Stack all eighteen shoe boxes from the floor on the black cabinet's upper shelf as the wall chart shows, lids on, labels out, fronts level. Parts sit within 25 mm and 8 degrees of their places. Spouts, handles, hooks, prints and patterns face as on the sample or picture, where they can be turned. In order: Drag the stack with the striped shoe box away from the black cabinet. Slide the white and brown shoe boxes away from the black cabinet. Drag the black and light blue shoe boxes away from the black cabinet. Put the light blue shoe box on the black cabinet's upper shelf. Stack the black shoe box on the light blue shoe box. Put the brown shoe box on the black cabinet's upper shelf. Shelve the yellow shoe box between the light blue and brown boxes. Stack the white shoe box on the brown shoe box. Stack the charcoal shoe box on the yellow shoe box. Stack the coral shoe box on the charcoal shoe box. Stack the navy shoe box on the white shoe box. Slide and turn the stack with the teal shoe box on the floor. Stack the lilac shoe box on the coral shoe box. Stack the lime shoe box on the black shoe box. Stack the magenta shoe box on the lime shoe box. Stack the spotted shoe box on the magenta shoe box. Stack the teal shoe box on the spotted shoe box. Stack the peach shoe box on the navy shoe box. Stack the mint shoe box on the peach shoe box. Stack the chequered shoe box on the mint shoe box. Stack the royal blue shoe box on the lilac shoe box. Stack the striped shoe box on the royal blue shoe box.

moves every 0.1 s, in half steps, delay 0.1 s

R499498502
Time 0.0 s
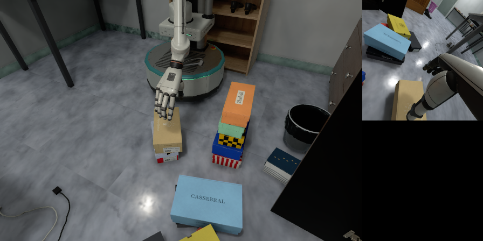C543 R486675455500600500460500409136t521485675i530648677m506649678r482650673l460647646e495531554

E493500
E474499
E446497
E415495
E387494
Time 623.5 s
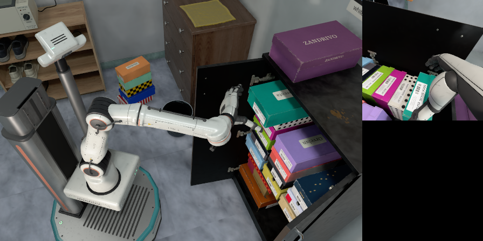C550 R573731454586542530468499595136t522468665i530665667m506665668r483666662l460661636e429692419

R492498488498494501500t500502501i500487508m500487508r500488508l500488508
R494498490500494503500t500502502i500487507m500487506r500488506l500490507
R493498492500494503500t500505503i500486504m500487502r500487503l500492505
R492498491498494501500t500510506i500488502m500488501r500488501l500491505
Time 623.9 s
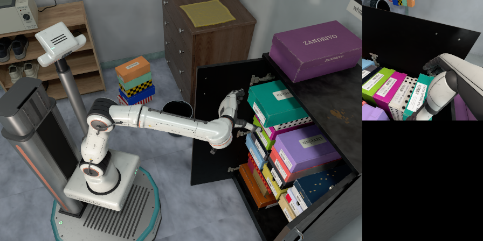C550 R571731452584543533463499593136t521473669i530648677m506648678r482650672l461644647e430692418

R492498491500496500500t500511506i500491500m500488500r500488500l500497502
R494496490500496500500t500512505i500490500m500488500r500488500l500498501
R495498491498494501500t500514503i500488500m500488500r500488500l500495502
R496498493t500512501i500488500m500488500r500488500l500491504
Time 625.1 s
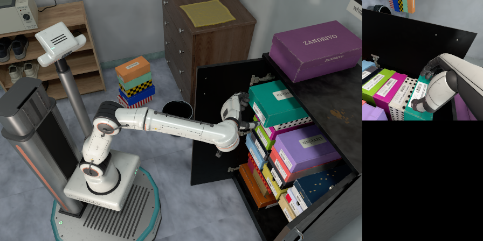C550 R573731450581544538458500591082t521513677i530616678m506616678r483618672l461620655e436694416

R518498508t500507500i500498500m500499500
R522498510t499498500i500504500m500502500
R526498515
R530496519
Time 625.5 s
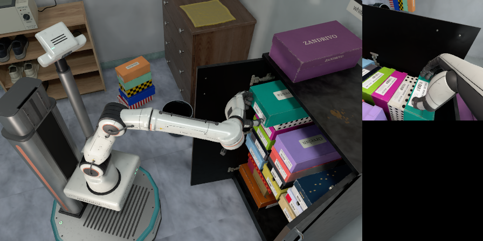C550 R578731453581544538458500591075t521518677i530615678m506615678r483617672l461620655e440696416

R534496524
R536496530
R537498531
R537498531
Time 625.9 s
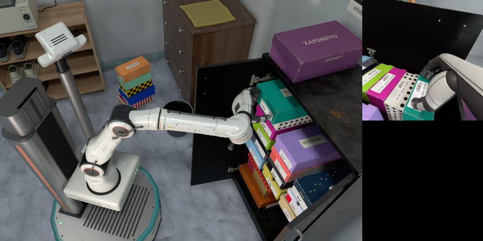C550 R586731458581545538458500591077t521517677i530616678m506616678r483617672l461620655e447700417

R535498528
R531498523
R524498519
R516496512
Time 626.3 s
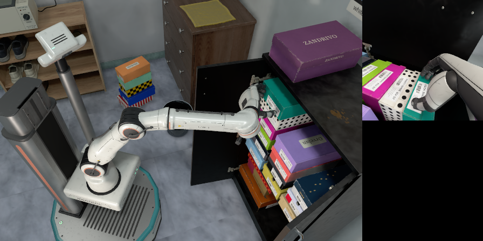C550 R594731465581545538458500591077t521517677i530616678m506616678r483617672l461620655e455705419

R509496508
R505496506
R503498503
hold
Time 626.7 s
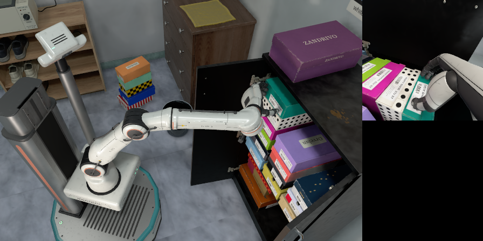C550 R597731466581544538458500591078t521517677i530616678m506616678r483617672l461620655e458707419

hold
R489496496
R481496493
R470494489
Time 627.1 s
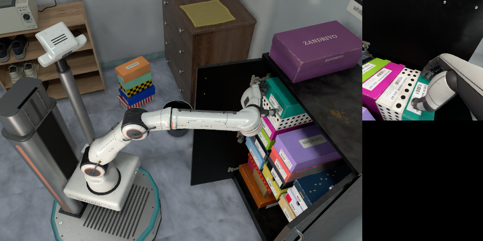C550 R595731466581544538458500591077t521517677i530616678m506616678r483617672l461620655e457706419

R463498487
R460498487
R460498487
R465498488
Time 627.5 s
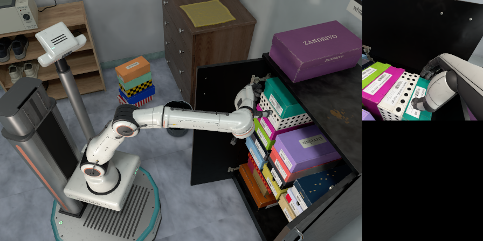C550 R588731464582544538458500591077t521517677i530616678m506616678r483617672l461620655e450701419

R474498491
R486498496
R494498500
R497498500
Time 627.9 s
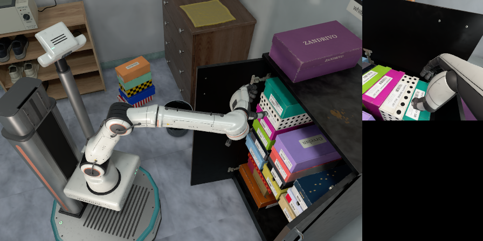C550 R584731462581544538458500591077t521517677i530616678m506616678r483617672l461620655e445698419

hold
R496500498t500497500i500503500m500503500r500502500l500502500
R491510487500504506500t500492500i500508500m500509500r500508500l500507500
R485522473499508508500t500487500i500513500m500513500r500513500l501509499
R476536460499510514500t500484500i500516500m500516500r500516500l501510497
R467550449497514521500t500483500i500514500m500517500r500515500l500514494
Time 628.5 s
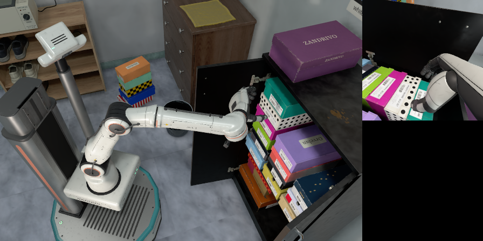C550 R582734460581547535460499592094t521509677i530625678m506625678r483626673l461628655e443697418

R457560442498516525500t501483499i500516499m500517500r500513500l499516493
R450564440500518527500t501485497i500513498m500515499r500513499l499514493
R446566438498520528500i500510498r500511499
R442564442498520528500
